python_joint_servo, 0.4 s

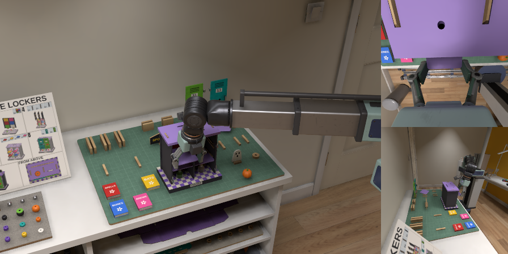R joints -61 88 150 154 -12 -81 62, 480 664 139, 24 0 -97, 0 -100 0, 73. Torso joints 699. Base. Camera -616 1138 1095, 75 -33 -57, -39 -92 1
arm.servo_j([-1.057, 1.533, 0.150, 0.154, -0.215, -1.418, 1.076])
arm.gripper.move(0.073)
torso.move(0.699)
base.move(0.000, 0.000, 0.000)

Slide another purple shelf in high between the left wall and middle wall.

arm.servo_j([-1.048, 1.533, 0.152, 0.155, -0.215, -1.415, 1.065])
arm.gripper.move(0.084)
